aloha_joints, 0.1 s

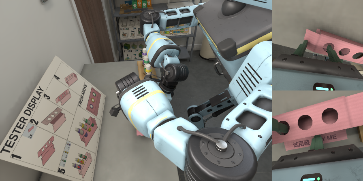R joints 124 -5 -104 107 64 -86 115, 412 90 17, 42 0 -91, 1 -100 1, 0. L joints -49 135 76 110 103 -84 69, 450 205 53, -19 -1 -98, 10 -99 -1, 66. Torso joints 326. Base. Camera 437 568 594, 7 -71 -70, -100 -1 -9
[-0.858, 2.355, 1.319, 1.921, 1.799, -1.471, 1.198, 0.60, 2.168, -0.079, -1.819, 1.869, 1.124, -1.502, 2.007, 0.00, 0.326, 0.000, 0.000, 0.000]

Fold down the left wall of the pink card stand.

[-0.868, 2.354, 1.310, 1.924, 1.793, -1.459, 1.194, 0.59, 2.155, -0.080, -1.831, 1.858, 1.119, -1.488, 2.002, 0.00, 0.326, 0.000, 0.000, 0.000]
